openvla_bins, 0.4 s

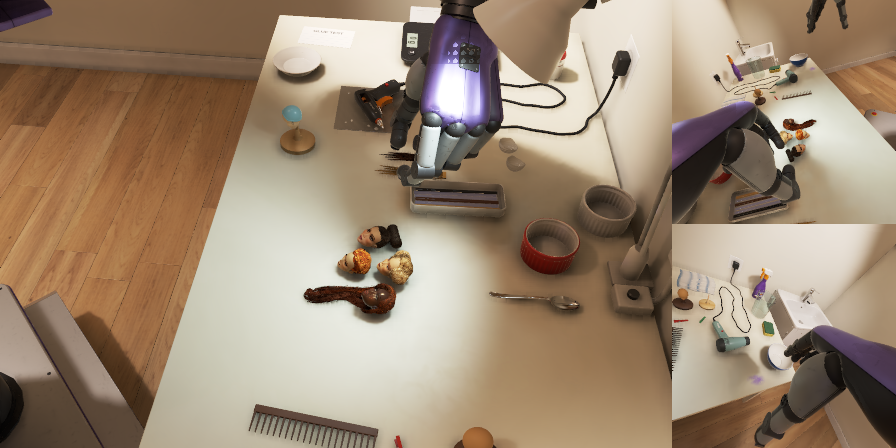R -307 250 590, 0 68 73, 63 57 -53, 168, tips 26 -19 216, 37 182 218, 7 183 219, -22 184 213, -49 181 180. L 105 -103 1085, -35 62 70, -8 -76 64, 25, tips 29 -46 196, 29 -118 198, 11 -76 130, -17 -70 115, -37 -68 104. Camera 1614, 0 -68 -73

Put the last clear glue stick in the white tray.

done
